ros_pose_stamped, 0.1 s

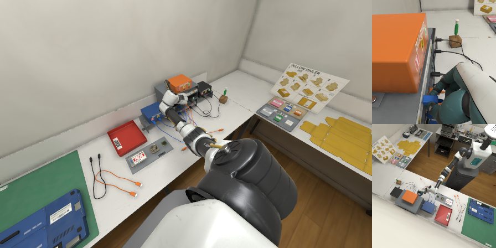R 558 -599 184, 57 -25 -78, -41 -91 0, 0, tips 13 40 122, 15 63 126, 7 45 63, -10 43 56, -22 42 51. Base. Head -50 48. Camera 40 -65 748, 43 -51 -75, -77 -64 0
pose: {position: {x: 0.5582, y: -0.5991, z: 0.1836}, orientation: {x: 0.922, y: -0.195, z: 0.326, w: 0.068}}
gripper: {position: 0.0000}
thumb: {thumb_x: 0.0131, thumb_y: 0.0397, thumb_z: 0.1221}
index: {index_x: 0.0151, index_y: 0.0626, index_z: 0.1258}
middle: {middle_x: 0.0066, middle_y: 0.0447, middle_z: 0.0626}
ring: {ring_x: -0.0105, ring_y: 0.0433, ring_z: 0.0558}
little: {little_x: -0.0217, little_y: 0.0421, little_z: 0.0510}
base: {forward: 0.0000, left: 0.0000, turn_left: 0.000}
head: {pan: -0.871, tilt: 0.838}

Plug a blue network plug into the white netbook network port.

pose: {position: {x: 0.5578, y: -0.6019, z: 0.1843}, orientation: {x: 0.940, y: -0.146, z: 0.304, w: 0.046}}
thumb: {thumb_x: 0.0229, thumb_y: 0.0605, thumb_z: 0.1126}
index: {index_x: 0.0222, index_y: 0.0281, index_z: 0.1098}
middle: {middle_x: 0.0066, middle_y: 0.0447, middle_z: 0.0621}
ring: {ring_x: -0.0107, ring_y: 0.0435, ring_z: 0.0555}
little: {little_x: -0.0213, little_y: 0.0413, little_z: 0.0518}
base: {forward: 0.0001, left: 0.0000, turn_left: 0.000}
head: {pan: -0.868, tilt: 0.839}
